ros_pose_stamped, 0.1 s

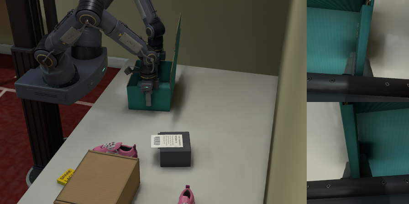R 470 -147 42, 1 0 -100, -15 99 -1, 9. L 431 100 50, 0 0 -100, -16 99 0, 9. Base. Camera 962 -1693 1046, -25 81 -53, 96 28 -2
right_pose: {position: {x: 0.4696, y: -0.1467, z: 0.0416}, orientation: {x: -0.077, y: 0.997, z: -0.002, w: 0.003}}
right_gripper: {position: 0.0095}
left_pose: {position: {x: 0.4306, y: 0.1000, z: 0.0497}, orientation: {x: 0.078, y: -0.997, z: -0.002, w: 0.001}}
left_gripper: {position: 0.0093}
base: {forward: 0.0000, left: 0.0000, turn_left: 0.000}

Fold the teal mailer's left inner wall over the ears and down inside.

right_pose: {position: {x: 0.4681, y: -0.1452, z: 0.0338}, orientation: {x: -0.077, y: 0.997, z: 0.001, w: -0.001}}
right_gripper: {position: 0.0083}
left_pose: {position: {x: 0.4314, y: 0.0972, z: 0.0501}, orientation: {x: 0.078, y: -0.997, z: -0.002, w: -0.003}}
left_gripper: {position: 0.0082}
base: {forward: 0.0001, left: 0.0000, turn_left: 0.000}
